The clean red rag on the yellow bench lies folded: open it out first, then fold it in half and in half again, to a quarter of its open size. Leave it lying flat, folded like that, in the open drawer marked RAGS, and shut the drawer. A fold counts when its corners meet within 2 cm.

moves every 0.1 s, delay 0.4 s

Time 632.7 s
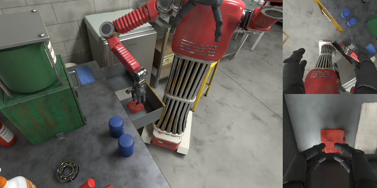C548 R504720434500600500451500587021t518481647i518519646m482518646r482482646e456630493 L545566386500600500404500527126t518574647i518426647m482426647r482574647e616543404

R498502498499500499500t500492500i500507500m500508500r500492500
R496505497498500499500t500490500i500510500m500510500r500490500
R495506497497500499500t500489500i500511500m500511500r500489500
R495507497497500498500t500490500i500511500m500511500r500489500
R495507497498500498500
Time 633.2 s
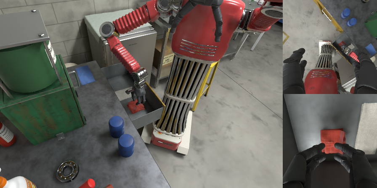C548 R504721433501600499451501587028t518478647i518522646m482522646r482478646e456630493 L545566386500600500404500527126t518574647i518426647m482426647r482574647e616543404

R495506496498500499500
R496506496497500499500
R495507498497500499500
R495508500498500499500
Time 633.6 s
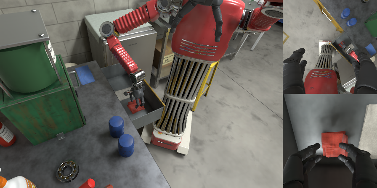C548 R502724431503600496451505587053t518465647i518534646m482534646r482466646e456630494 L545566386500600500404500527126t518574647i518426647m482426647r482574647e616543404

R495509503
R495510507
R495510510
R495509510
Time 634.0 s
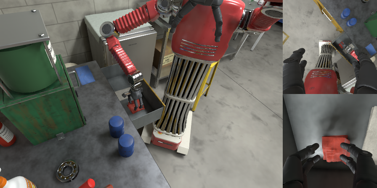C548 R499728430505600492451509587055t518464647i518536646m482536646r482464646e456631495 L545566386500600500404500527126t518574647i518426647m482426647r482574647e616543404

R496508508
R497509507
R498507504
R499505502501500501500
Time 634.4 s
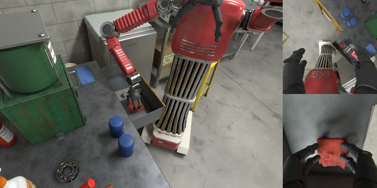C548 R497733433505600492452510587055t518464647i518536646m482536646r482464646e456631497 L545566386500600500404500527126t518574647i518426647m482426647r482574647e616543404

R500504501503500502500
R501502500505500503500
R501502500505500503500i500501501m500501501
R500501500504500502500
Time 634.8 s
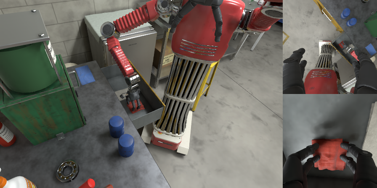C548 R496737435504600492452509587055t518464647i518536646m482536646r482464646e457632497 L545566386500600500404500527126t518574647i518426647m482426647r482574647e616543404

R501501500502500501500m500502501
hold
R500500501
hold
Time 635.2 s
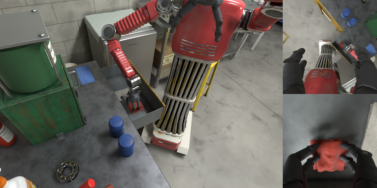C548 R496737435501600499451501587055t518464647i518536646m482535646r482464646e458634494 L545566386500600500404500527126t518574647i518426647m482426647r482574647e616543404

R500500501
R500497501t500499500
R500493501i500501500
R501488501
R503485501
R509486501499501500500m500499500
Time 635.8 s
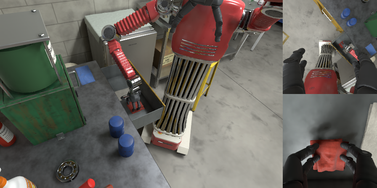C548 R496737435500600500451500587056t518464647i518536647m482536647r482464646e458635494 L545566386500600500404500527126t518574647i518426647m482426647r482574647e616543404

R514487501498501499500i500499500
R518489502497500498500
R519490502497500498500
R516492502498500499500
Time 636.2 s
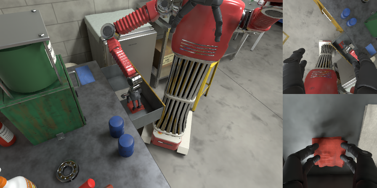C548 R498732435500600499452501588057t518464647i518537647m482537647r482464646e457633495 L545566386500600500404500527126t518574647i518426647m482426647r482574647e616543404

R511494502499500499500
R506496501
hold
hold
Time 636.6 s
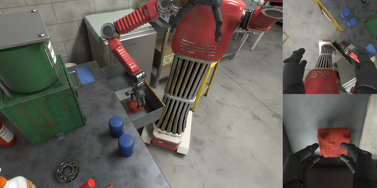C548 R506728436502600495452505588056t518464647i518536647m482536647r482464646e457633495 L545566386500600500404500527126t518574647i518426647m482426647r482574647e616543404

hold
R499500502t500503500i500496500m500496500r500503500
R497500504t500507500i500493500m500493500r500507500
R494501507t500510500i500490500m500490500r500510500
R493501509500500501500t500511500i500489500m500489500r500511500e496493504
R493501509t500511500i500488500m500488500r500512500
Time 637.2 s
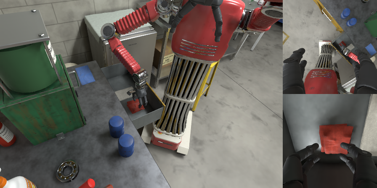C548 R507727436503600495452506588056t518464647i518536647m482536647r482464646e457633495 L545566386500600500404500527126t518574647i518426647m482426647r482574647e616543404

R493500509t500504499i500493498m500493498r500506499
R493501510501501500500t500515495i500478492m500478492r500521493
R493501510t500502500i500498500m500498500r500501500
R493501509t500501500i500498500m500498500r500502500
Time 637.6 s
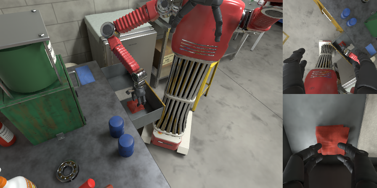C548 R505728439502600495452506588033t518475647i518525647m482525647r482475646e456631497 L545566386500600500404500527126t518574647i518426647m482426647r482574647e616543404

R493501509501500501500t500509498i500488496m500488496r500513496
R494502509t500499502i500504502m500504502r500497502
R494504508t500497502
R495508506
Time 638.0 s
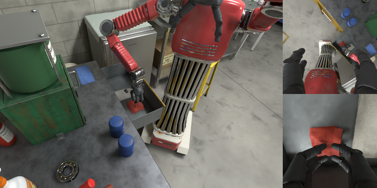C548 R501729443502600496453505588011t518485645i518512644m482512644r482487644e455629501 L545566386500600500404500527126t518574647i518426647m482426647r482574647e616543404

R497510505m500505501
R499510503t500499500
R500509501
R500508501
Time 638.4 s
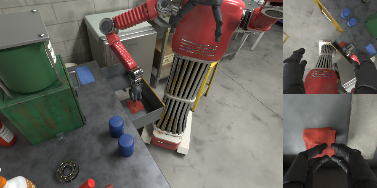C548 R499731446501600497453504588015t518484647i518515646m482515646r482485646e454628502 L545566386500600500404500527126t518574647i518426647m482426647r482574647e616543404

R500506501
R501503500
R501502500
hold
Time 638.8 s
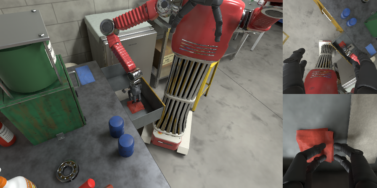C548 R498736447501600497453504588019t518482647i518517647m482518647r482482647e455630502 L545566386500600500404500527126t518574647i518426647m482426647r482574647e616543404

hold
Rt500501500i500498500m500498500r500501500
Rt500504500i500495500m500495500r500504500
Rt500504500
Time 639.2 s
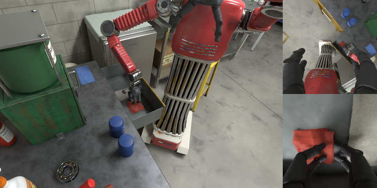C548 R498738447502600496453504588019t518483646i518517647m482518647r482483646e456631502 L545566386500600500404500527126t518574647i518426647m482426647r482574647e616543404

Rt500502501i500499500m500498500r500501501
Rt500511496i500483493m500483493r500516494
Rt500521489i500469483m500469483r500529484
Rt500521489i500470483m500470483r500529484
Rt500513494i500480490m500480490r500520490
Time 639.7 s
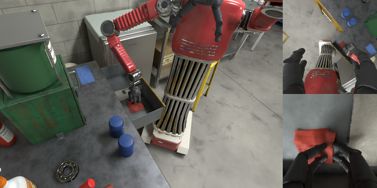C548 R498738447502600496453504588011t518486646i518514647m482514647r482486646e456631502 L545566386500600500404500527126t518574647i518426647m482426647r482574647e616543404

Rt500510496i500485493m500485493r500515494
Rt500507497i500489495m500488495r500511495
Rt500505498i500491497m500491497r500508497
Rt500503499i500494498m500494498r500505498
Rt500502500i500497499m500496499r500503499
Rt500501500i500498500m500498500r500502500
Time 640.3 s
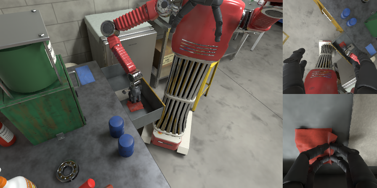C548 R498738447501600497453504588000t518491646i518507645m482508646r482492645e456631502 L545566386500600500404500527126t518574647i518426647m482426647r482574647e616543404

Rt500503499i500496499m500496499r500504499
R500498500t500512494i500483491m500482491r500517492
R500495500501500500500t500523487i500469480m500468479r500531480
R501489498t500529481i500461470m500460470r500539471
R502484495502500501500r500539471
R504482492502499501500
R506481489502498501500
R508482485501498501500
R508486483500498500500
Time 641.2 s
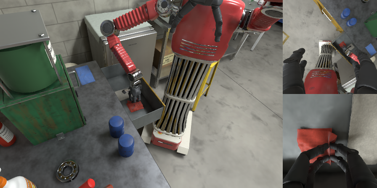C548 R498735447501600498453502588000t518492645i518506645m482507645r482493645e455630501 L545566386500600500404500527126t518574647i518426647m482426647r482574647e616543404

R508490485
R506493489500499500500
R504496495
R501498499
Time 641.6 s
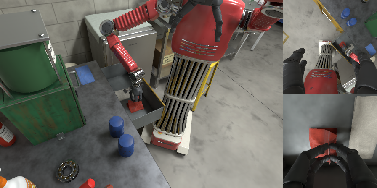C548 R501727441500600500451500587000t518492645i518506645m482507645r482493645e455630497 L545566386500600500404500527126t518574647i518426647m482426647r482574647e616543404

hold
hold
hold
R503494497
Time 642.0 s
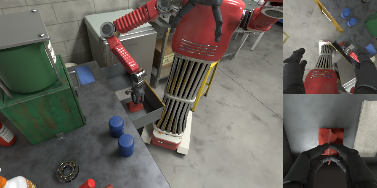C548 R503725437500600500449500586000t518492645i518506645m482507645r482493645e456631495 L545566386500600500404500527126t518574647i518426647m482426647r482574647e616543404

R505488493
R508483487
R510482483
R512487479
R514494476
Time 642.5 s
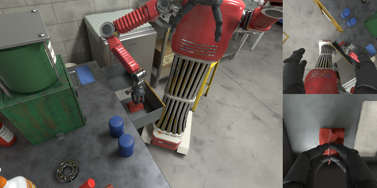C548 R504723435500600500449500586000t518492645i518506645m482507645r482493645e456631493 L545566386500600500404500527126t518574647i518426647m482426647r482574647e616543404

R515501476
R514506477e513511476
R510511483
R506513490
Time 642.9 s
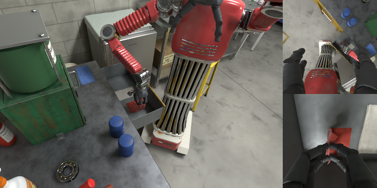C548 R509718426500600500449500586000t518492645i518506645m482507645r482493645e459633486 L545566386500600500404500527126t518574647i518426647m482426647r482574647e616543404

R499506504
R492497515
R490493517
R493492513
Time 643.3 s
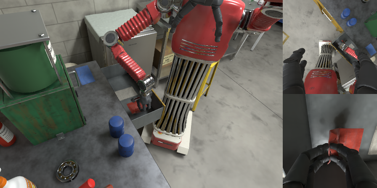C548 R513723418500600500449500586000t518492645i518506645m482507645r482493645e464638478 L545566386500600500404500527126t518574647i518426647m482426647r482574647e616543404

R497494507
hold
hold
hold
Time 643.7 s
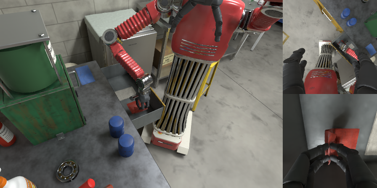C548 R510721424500600500449500586000t518492645i518506645m482507645r482493645e460635484 L545566386500600500404500527126t518574647i518426647m482426647r482574647e616543404

R498498503
R496497507
R494498512500501501500
R491500517
R490502519
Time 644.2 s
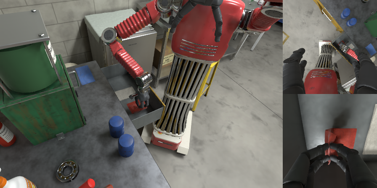C548 R510720425500600500449500586000t518492645i518506645m482507645r482493645e460634484 L545566386500600500404500527126t518574647i518426647m482426647r482574647e616543404

R489503519
R490506518
R491509517
R492511514
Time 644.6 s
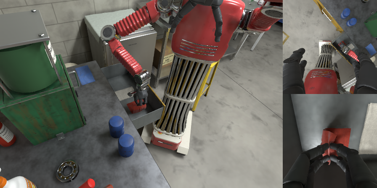C548 R506721431499600500450500587000t518492645i518506645m482507645r482493645e457632490 L545566386500600500404500527126t518574647i518426647m482426647r482574647e616543404

R493512512
R495509509
R498506506
R499503503
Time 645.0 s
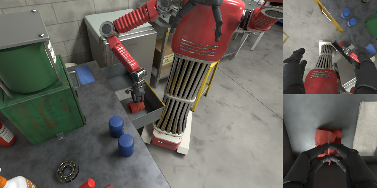C548 R502725438499600500450500587000t518492645i518506645m482507645r482493645e456630496 L545566386500600500404500527126t518574647i518426647m482426647r482574647e616543404

hold
hold
hold
R500501501500500499500
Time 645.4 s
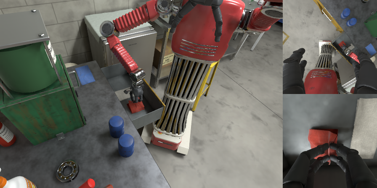C548 R501729441499600500450500587000t518492645i518506645m482507645r482493645e456630497 L545566386500600500404500527126t518574647i518426647m482426647r482574647e616543404

R499504501
R499508502
R499510503
R499509502
R500508501
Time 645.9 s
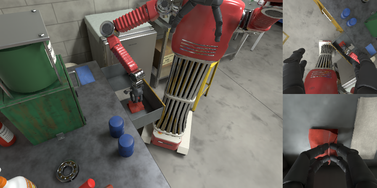C548 R500730441500600500450500587000t518492645i518506645m482507645r482493645e456631497 L545566386500600500404500527126t518574647i518426647m482426647r482574647e616543404

R500507501
R500504501
R500501501
hold
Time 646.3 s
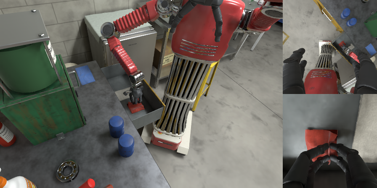C548 R500734442500600500450500587000t518492645i518506645m482507645r482493645e457633497 L545566386500600500404500527126t518574647i518426647m482426647r482574647e616543404

hold
Ri500462471m500462471r500538472
Rt500520488i500472481m500471481r500529481
Rt500503498i500494496m500493496r500507496
Rt500490501i500511501m500510501r500491501
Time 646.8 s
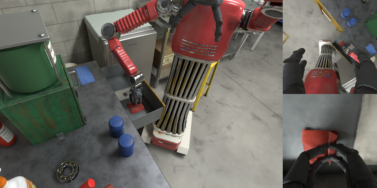C548 R500736442500600500450500587000t518492645i518506645m482507645r482492645e457633497 L545566386500600500404500527126t518574647i518426647m482426647r482574647e616543404

Rt500488502i500514502m500513502r500488502
Rt500488502i500515503m500514502r500487502
Rt500496501i500507502m500507501r500493501
Rm500501500r500498500
R500498501i500499500m500499500
R500496501
R500493500
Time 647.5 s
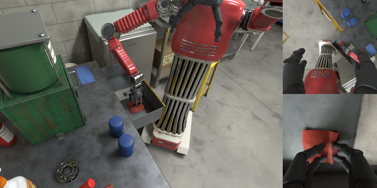C548 R500736442500600500450500587023t518480647i518519646m482519647r482481646e457633497 L545566386500600500404500527126t518574647i518426647m482426647r482574647e616543404

R500486500
R500481500
R500482500
R500487500
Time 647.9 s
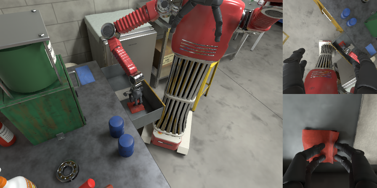C548 R500735442500600500450500587023t518480647i518520647m482519647r482480646e457633497 L545566386500600500404500527126t518574647i518426647m482426647r482574647e616543404

R500493501
hold
hold
R501502503501500500500
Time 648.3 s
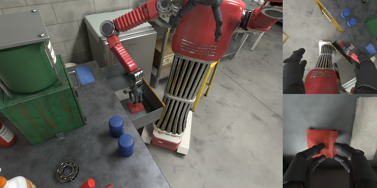C548 R500728442500600500450500587023t518481647i518519647m482519647r482480646e455629499 L545566386500600500404500527126t518574647i518426647m482426647r482574647e616543404

R502505505503500501500
R503508507504501502500
R503509508504501503500
R502509508504501503500
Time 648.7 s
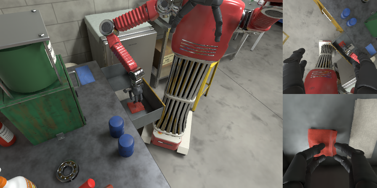C548 R500728442500600501450500587023t518481647i518519647m482519647r482480646e455629499 L545566386500600500404500527126t518574647i518426647m482426647r482574647e616543404

R500508508503500502500
R499506507502500501500
R498505506
R498505506e500499499
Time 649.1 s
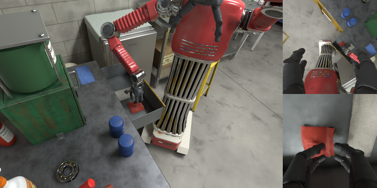C548 R501732446497600507451492587023t518481647i518519647m482519647r482480646e457633497 L545566386500600500404500527126t518574647i518426647m482426647r482574647e616543404

R497505506
R497504504
R499503503
R499502502
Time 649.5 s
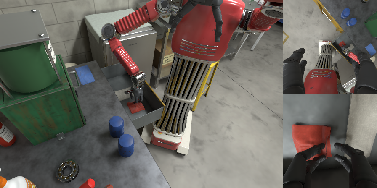C548 R500735449496600509452490587023t518481647i518519647m482519647r482480646e457634497 L545566386500600500404500527126t518574647i518426647m482426647r482574647e616543404

hold
R500501502r500501501
hold
Rr500500501
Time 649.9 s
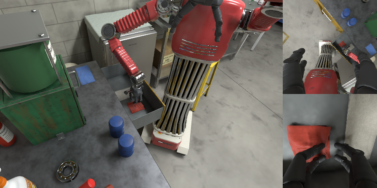C548 R499737450496600509452491587023t518481647i518519647m482519647r482481646e457633497 L545566386500600500404500527126t518574647i518426647m482426647r482574647e616543404

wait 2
R499498502t500496500i500503500m500503500r500494501
R499494502500500500500t500492500i500507500m500507500r500490501
R501489500498500499500t500487500i500510500m500510500r500485501
R502484499497500499500t500489500i500511500m500511500r500486500
R503480499497500499500r500493499
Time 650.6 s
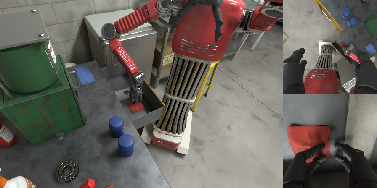C548 R499737450496600508452491587022t518481647i518519647m482519647r482482646e457633498 L545566386500600500404500527126t518574647i518426647m482426647r482574647e616543404

R505478499496500498500t500498500
R504480499496500498500
R504485499497500498500
hold
